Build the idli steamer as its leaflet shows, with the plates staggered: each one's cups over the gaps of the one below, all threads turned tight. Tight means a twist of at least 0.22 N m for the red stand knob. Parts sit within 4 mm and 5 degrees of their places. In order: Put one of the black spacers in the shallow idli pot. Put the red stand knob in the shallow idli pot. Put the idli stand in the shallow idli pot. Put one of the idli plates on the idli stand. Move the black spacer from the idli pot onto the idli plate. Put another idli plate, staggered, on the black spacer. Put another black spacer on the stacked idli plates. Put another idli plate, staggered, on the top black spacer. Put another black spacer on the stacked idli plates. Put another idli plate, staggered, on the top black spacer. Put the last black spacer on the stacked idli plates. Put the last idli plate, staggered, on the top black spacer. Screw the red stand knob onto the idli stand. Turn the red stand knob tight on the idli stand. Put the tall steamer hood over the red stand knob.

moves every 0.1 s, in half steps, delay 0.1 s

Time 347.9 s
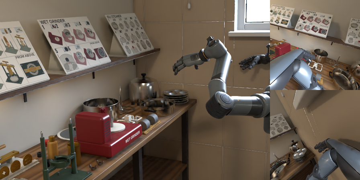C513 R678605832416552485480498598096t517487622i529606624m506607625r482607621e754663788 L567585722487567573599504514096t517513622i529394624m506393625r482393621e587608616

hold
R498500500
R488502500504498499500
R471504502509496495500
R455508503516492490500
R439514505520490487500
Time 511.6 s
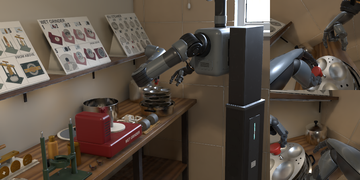C513 R562629832449582476468507594041t518503623i527587625m506535576r487540567e684607830 L532618817500600499487499401028t517476623i526431625m506432624r486457556e509592709

hold
hold
hold
Re500494498 Le501492496
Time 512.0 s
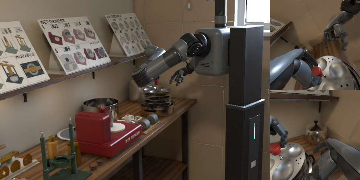C513 R562629832449582476468507594041t518503623i527587625m506535576r487540567e684607830 L532618818500600499487499401028t517476623i526431625m506432624r486457556e509592709

Re503488496 L500502498500502500500e501488496
R500502500e503484494 Le505488495
Re503482492 Le507486495
Re503478490 Le507482495
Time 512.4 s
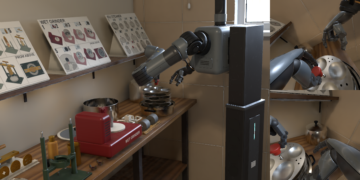C513 R562630832449583476467507594041t518503623i527587625m506535576r487540567e684605829 L532618817500600499486499401028t517476623i526431625m506432624r486457556e509590708

Re503474490 Le507480495
Re503470490 Le509478493
Re504468488 Le511476494
Re504466488 Le511474494
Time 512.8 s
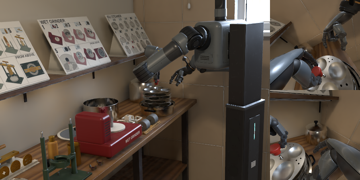C513 R562629832449583476467507594041t518503623i527587625m506535576r487540567e685599827 L532618817500600499486499401028t517476623i526431625m506432624r486457556e511586707

Re502466488 Le511472494
Re502466488 Le511472496
Re500468488 Le511472496
Re500468488 Le511472496
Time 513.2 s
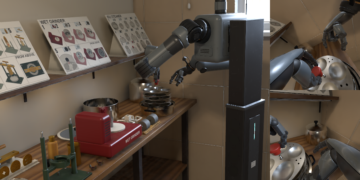C513 R562630832449583476467507594041t518503623i527587625m506535576r487540567e685591825 L532618817500600499486499401028t517476623i526431625m506432624r486457556e513580706

R500500502e500468488 Le511472496
Re498468488 Le511472496
R500500500e498468488 Le510472498
Re498468490 Le510472498
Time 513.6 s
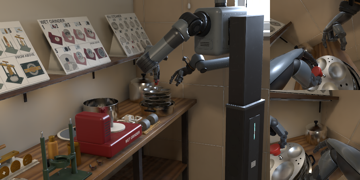C513 R562629832449583476467507594041t518503623i527587625m506535576r487540567e685584822 L532618817501600499486499401028t517476623i526431625m506432624r486457556e515574705

Re497472491 Le510476498
Re497478491 Le508480499
Re497482493 Le506484499
Re499486496 Le504488499
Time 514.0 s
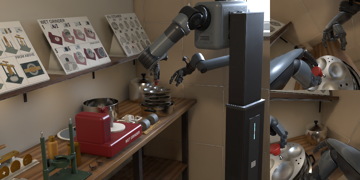C513 R562630832449582476467507594041t518503623i527587625m506535576r487540567e685578820 L532618817500600499486499401028t517476623i526431625m506432624r486457556e517568705

R500498500 L502498500
Re498496498 Le502494500
hold
hold
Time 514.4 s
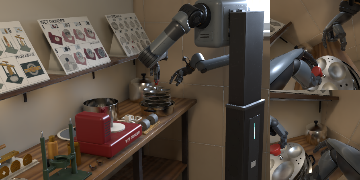C513 R562629832449582476467507594041t518503623i527587625m506535576r487540567e684576819 L532618818501600499486500401028t517476623i526431625m506432624r486457556e518567705

hold
hold
L498504500502500498500
L498510500503500496500
L498514498503500494500
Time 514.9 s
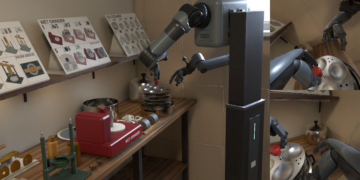C513 R562629832449582476467507594041t518503623i527587625m506535576r487540567e684576819 L532619818501600500486500401028t517476623i526431625m506432624r486457556e518566705

L500514498503500494500
hold
L500502500
hold
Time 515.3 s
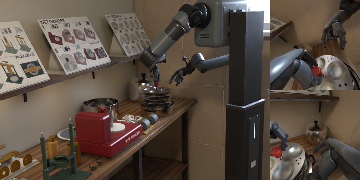C513 R562629832449582476467507594041t518503623i527587625m506535576r487540567e684576819 L532621817504600502486502401028t517476623i526431625m506432624r486457556e519567704

hold
L502500502
L502502502502500500500
Lt502490498m500504499
hold
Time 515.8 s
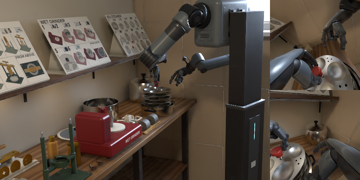C513 R562629832449582476467507594041t518503623i527587625m506535576r487540567e684576819 L532622818504600502486503401028t517476623i526431625m506432624r486457556e519567704

hold
hold
L500502498500502500500
L500504498500506500500
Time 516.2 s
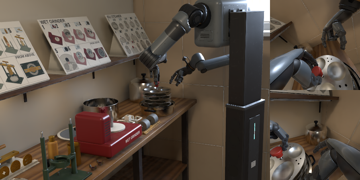C513 R562629832449582476467507594041t518503623i527587625m506535576r487540567e684576819 L532622818504600503486503401028t518476624i526431625m506432624r486457556e519567704

L500504500500508500500
L500504500500508500500
L500504500500508500500
hold
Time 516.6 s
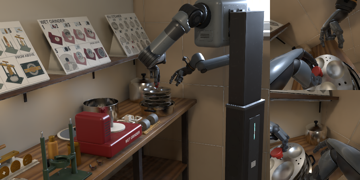C513 R562629832449582476467507594041t518503623i527587625m506535576r487540567e684576819 L532623817504600502480503402028t518476624i526431625m506432624r486457556e518566704

hold
hold
L500504500
L500508500
L500510500
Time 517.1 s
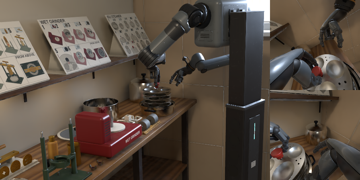C513 R562629832449582476467507594041t518503623i527587625m506535576r487540567e684576819 L532624818504600502479503402028t518476624i526431625m506432624r486457556e518566705

L500508500
L500506500
hold
hold
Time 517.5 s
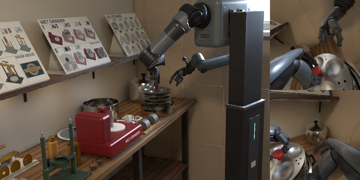C513 R562629832449582476467507594041t518503623i527587625m506535576r487540567e684576819 L532625818504600502479503402028t518476624i526431625m506432624r486457556e518566705

L500500502494532501500
L500500502489564504500
R500500502 L499502504487576506500e461454569
L499500504486578510500t499490498i500507498
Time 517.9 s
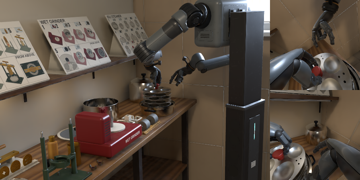C513 R562629832449583476467507594041t518503623i527587625m506535576r487540567e684576819 L532625818502600497451498413028t518476624i526430625m506432624r486457556e512560711

L500500502488582512500
L500500502490584513500
L500500500492586515500
L500500500494586515500
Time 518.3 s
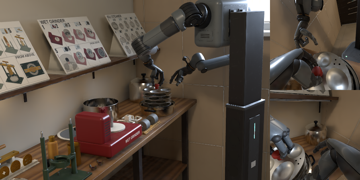C513 R562629832449582476467507594041t518503623i527587625m506535576r487540567e684576819 L532625818489599492410487458028t518476624i526431624m506433624r486457556e509554727

L498502500496586512500
L496502499499586506500
L496502499499586504500
L496502499501586504500
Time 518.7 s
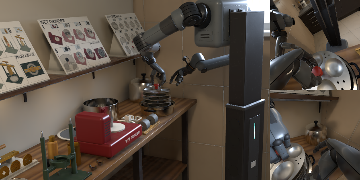C513 R562629832449582476467507594041t518503623i527587625m506535576r487540567e684576819 L532625818481598502404481521028t517476624i526431624m506433624r486457556e511551740

L498502502502586502500
L498500502500586502500
L498500502502586502500
L498502502502586502500e506480527
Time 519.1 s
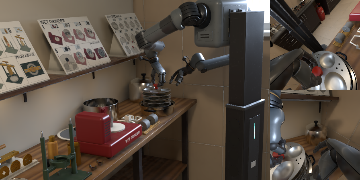C513 R562629832449583476467507594041t518503623i527587625m506535576r487540567e684576819 L532625818487598514436481574028t517476624i526431624m506433624r486457556e514548749

L498500502502586502500
L499500504502586502500
L499500504502588500500
L501500506502582500500
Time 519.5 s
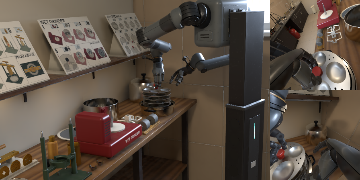C513 R562629832449582476467507594041t518503623i527587625m506535576r487540567e684576819 L532625818499598520494480598028t517476624i526430624m506433624r486457556e515544753

L501500504502550500500
L503500505502518500500
hold
L501500504
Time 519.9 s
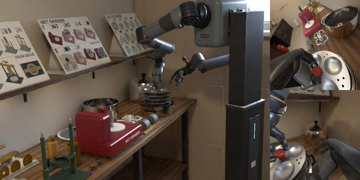C513 R562629832449582476467507594041t518503623i527587625m506535576r487540567e684576819 L532625818505598519524480595028t517476624i526430624m506433624r486457556e514542754

Lt500493498i500505499m500502499
Lt500497500i500502500m500501500
Lt500501500i500499500m500499500
Lt500501500i500499500m500499500
Lt500502500i500498500m500498500
Lt500503500i500498500m500498500
